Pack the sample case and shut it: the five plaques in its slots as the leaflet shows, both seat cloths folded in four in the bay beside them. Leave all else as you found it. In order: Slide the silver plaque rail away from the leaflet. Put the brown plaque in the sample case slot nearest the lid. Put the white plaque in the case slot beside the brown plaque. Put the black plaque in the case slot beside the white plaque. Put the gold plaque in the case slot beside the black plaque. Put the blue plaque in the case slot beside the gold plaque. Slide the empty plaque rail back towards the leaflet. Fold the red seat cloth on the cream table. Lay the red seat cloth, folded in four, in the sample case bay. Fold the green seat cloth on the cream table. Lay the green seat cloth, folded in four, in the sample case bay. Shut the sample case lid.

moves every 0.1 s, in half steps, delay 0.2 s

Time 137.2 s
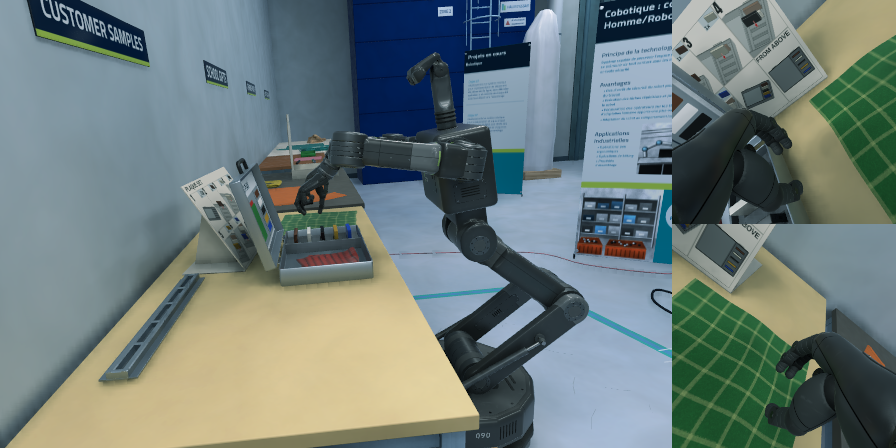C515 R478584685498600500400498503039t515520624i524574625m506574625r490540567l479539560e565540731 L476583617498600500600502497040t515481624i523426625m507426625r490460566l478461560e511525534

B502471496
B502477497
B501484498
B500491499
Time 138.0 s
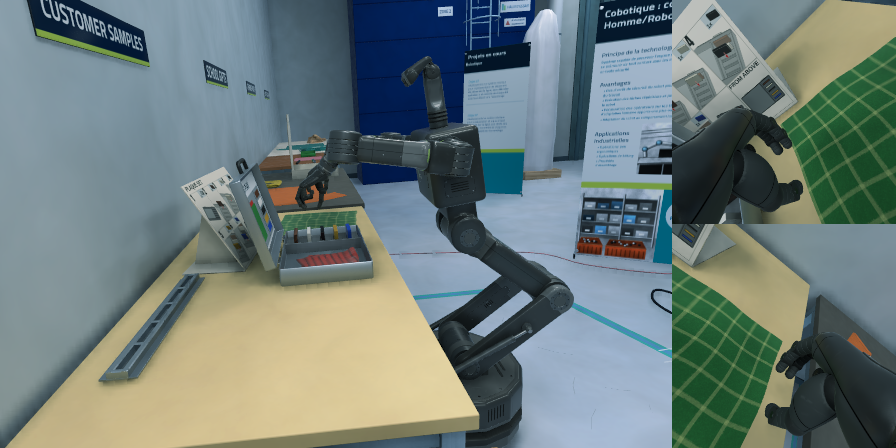C515 R478583704498600500400498505039t515520624i524574625m506574625r490540567l479539560e565540752 L475583636498600500600502496040t515481624i523426625m507426625r490460566l478461560e509525555

hold
hold
hold
hold
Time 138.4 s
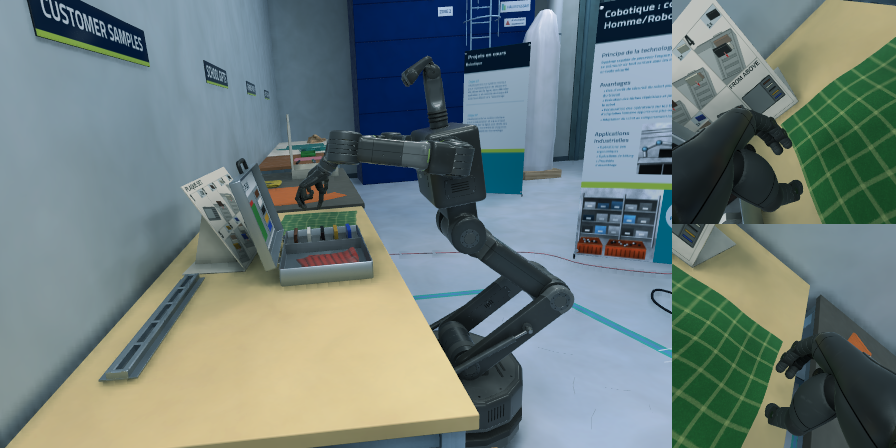C515 R478583704498600500400498505039t515520624i524574625m506574625r490540567l479539560e565540752 L475583636498600500600502496040t515481624i523426625m507426625r490460566l478461560e509525555

R502520496 L502520496
R500546494 L500546497
R500574492 L499576496
R498584491 L499586496e494546505
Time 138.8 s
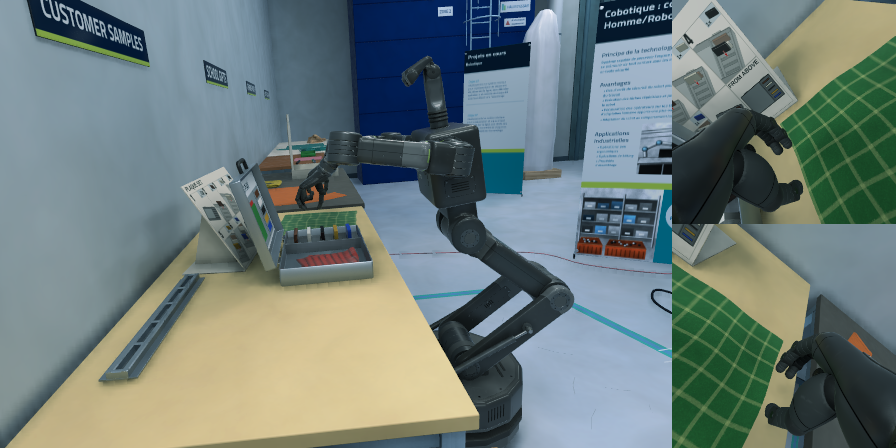C515 R478586704498600500400498505039t515520624i524574625m506574625r490540567l479539560e565541752 L475586636498600500600502496040t515481624i523426625m507426625r490460566l478461560e508526555

R499578493 L500578494e495542507
R502560496 L503560497e497532506
R503538497 L501540499
R503522497t500502500i500497500m500497500 L501524499t500496500i500502500m500503500
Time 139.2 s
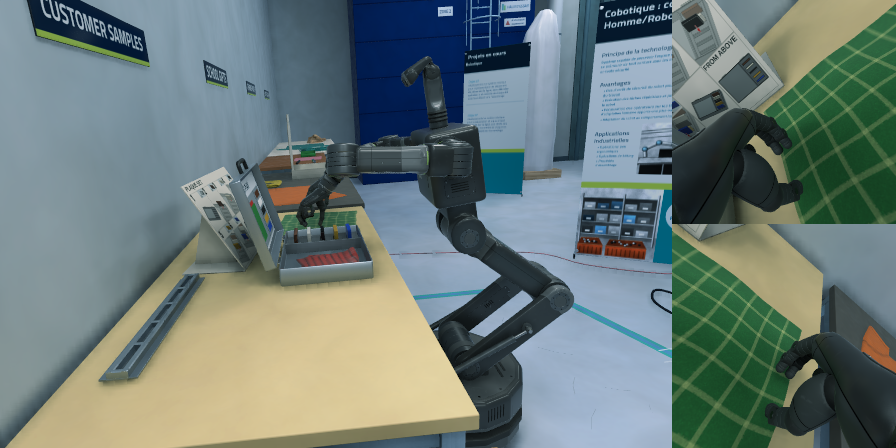C515 R477600703499600500400499505039t515520624i524574625m506574625r490540567l479539560e564544751 L474600635498600500600502496040t515481624i523426625m507426625r490460566l478461560e507534556

R501510499t500504500i500495500m500495500 Lt500494500i500505500m500505500
Rm500495500 L502506496m500505500
Rt500504500i500495500m500495500 Lt501495500i500505500m500505500
R500506500t500504500i500495500m500495500 Lt501495500i500505500m500505500
